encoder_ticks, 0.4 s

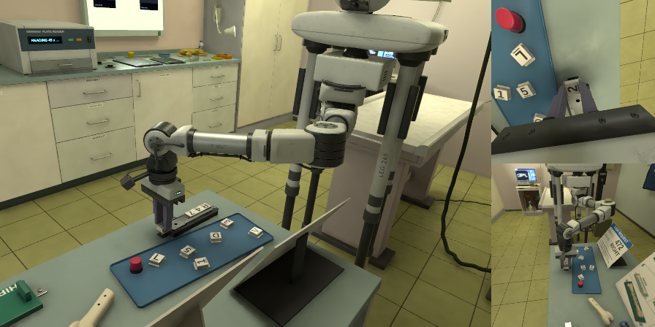R joints -17 95 94 86 85 86 121, 759 -248 42, 0 -1 -100, -16 -99 1, 25. Torso joints 640. Camera 1306 279 552, -80 -44 -41, -52 85 8
1849,3124,3119,3027,3017,3024,3424,25,640

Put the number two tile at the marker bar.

1846,3121,3122,3039,3020,3020,3414,19,640
